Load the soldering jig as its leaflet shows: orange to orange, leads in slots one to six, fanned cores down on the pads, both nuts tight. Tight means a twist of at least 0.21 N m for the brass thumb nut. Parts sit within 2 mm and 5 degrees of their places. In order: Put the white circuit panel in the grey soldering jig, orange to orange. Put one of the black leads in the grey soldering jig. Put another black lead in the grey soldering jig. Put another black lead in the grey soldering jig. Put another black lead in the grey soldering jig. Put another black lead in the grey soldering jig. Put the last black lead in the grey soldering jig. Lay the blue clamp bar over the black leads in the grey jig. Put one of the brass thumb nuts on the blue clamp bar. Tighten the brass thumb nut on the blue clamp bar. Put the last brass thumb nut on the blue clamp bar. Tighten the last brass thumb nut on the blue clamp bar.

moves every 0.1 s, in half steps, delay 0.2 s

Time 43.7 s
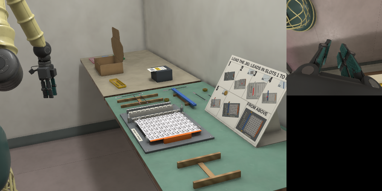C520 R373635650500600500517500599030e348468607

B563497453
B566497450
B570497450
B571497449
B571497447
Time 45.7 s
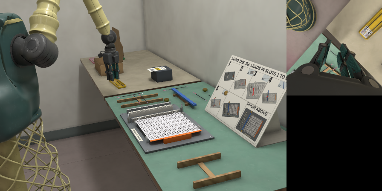C520 R447636709500600500568500573030e402469686

B499499450
R502500496 B500499439
B500499431
B499499429
B499499430
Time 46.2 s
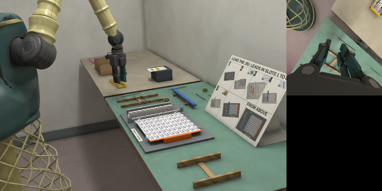C520 R460636689500600500578500563030e413469674

R498498499 B500499435
B500499444
B500499457
R498500503 B500499472
hold
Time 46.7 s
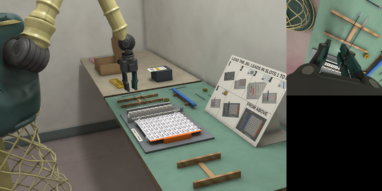C520 R476636653500600501591500542030e426468650

R497500505
hold
hold
R501498498
hold
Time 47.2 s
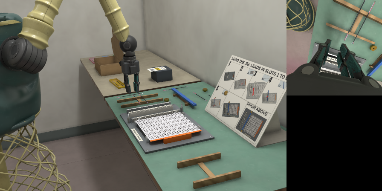C520 R478636647500600500593500537030e428469645

hold
hold
hold
R533496507 B500500500
R568492513
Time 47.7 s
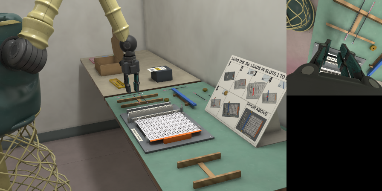C520 R478635647500600500593500537030e428468645

R597488520e512534544
R611486523e518540545
R614486525e532542532
R618488523e544542520
R621490522e549544514
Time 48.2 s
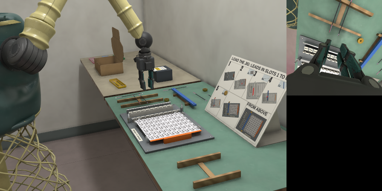C520 R500633651499600500593500537030e431475653

R618492523e546554528
R617496524e543564538
R618498527e553564525
R619502525e562564507
R619506521e565564498
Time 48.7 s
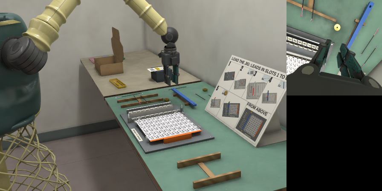C520 R532631657499600500593501537030e443489660

R618510523e569570495
R617510524e569572491
R615514523499502497500e564590504
R610520520e559600505
R585534520e552588497
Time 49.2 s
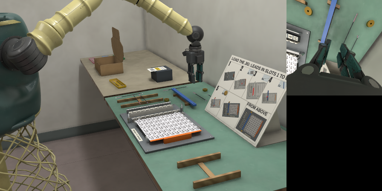C520 R564633663499600500593501537030e461508661

R559546513
R531556506
R511562504
R501558503
R498546499
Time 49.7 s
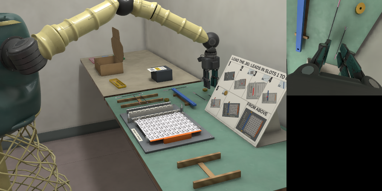C520 R582644667499600499593501536030e474531660

R498524499
hold
hold
hold
hold
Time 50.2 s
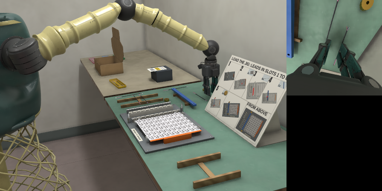C520 R582652667500600499593500536030e476537661

hold
hold
R494496503500474500500e504486489
R491496509500446500500
R487494511500422500500
R485494515500404500500e506470478
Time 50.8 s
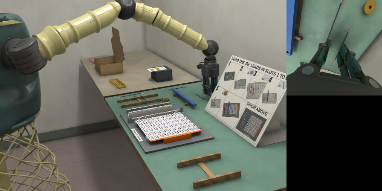C520 R581652667500600500588500548030e476536660

R484492516500394500500e508464470
R482494515500392500500e509466468
R482494515500392500500e509470468
R481494517500392500500e511472465
R482496515500394500500
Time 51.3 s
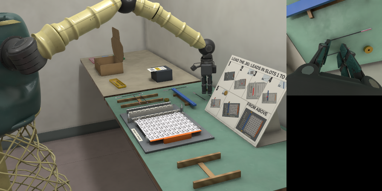C520 R577651671501600500514500599030e478528654

R482498515502396501500
R484498516500398500500e503488486
R484498516500398500500e495494504
R481500517500398500500e491496511
R482502515500398500500e492496509
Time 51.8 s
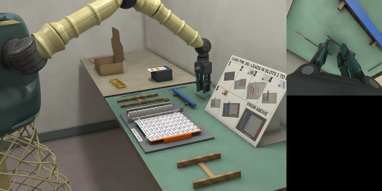C520 R572650676500600501420500560030e479522647

R483502514500400500500e489500519
R485502515500408500500e482504531
R487504511498428499500e484508532
R492504507498450499500e486508524
R496504503500472500500e494508515
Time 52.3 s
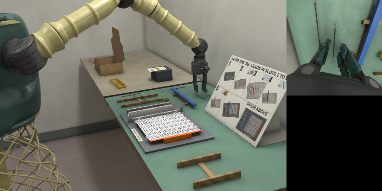C520 R569651680500600501401500483030e476521651

hold
hold
hold
hold
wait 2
R500518500500500500485e500518512
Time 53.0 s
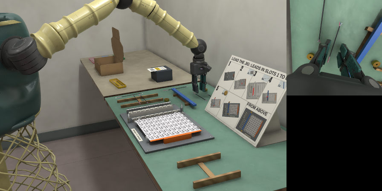C520 R568652680500600501406500467030e475522655

R503534499502500501480e503534520
R504538500e503536520
R504530500500502500500e501530519
R500522500e497524517
R497516501e497518514
